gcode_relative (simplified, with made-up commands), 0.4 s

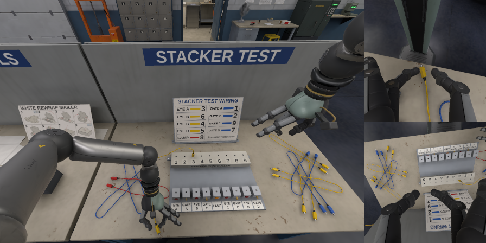R 443 -347 436, 0 0 -100, 0 100 0, 23, tips 0 -21 145, 23 103 129, 0 19 146, -23 103 129. L 246 112 63, -62 -7 -78, -16 99 3, 24, tips 0 22 145, 23 -99 132, 0 -20 146, -23 -99 132. Base. Head 0 45. Camera 137 -2 792, 70 0 -71, 0 -100 0

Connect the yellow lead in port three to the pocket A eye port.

T1 G91 G1 X-0.4 Y0.2 Z0.2 A0.0 B0.0 C0.0 S22.9
T2 G91 G1 X0.2 Y-0.1 Z-11.6 A0.1 B0.1 C-1.0 S23.9
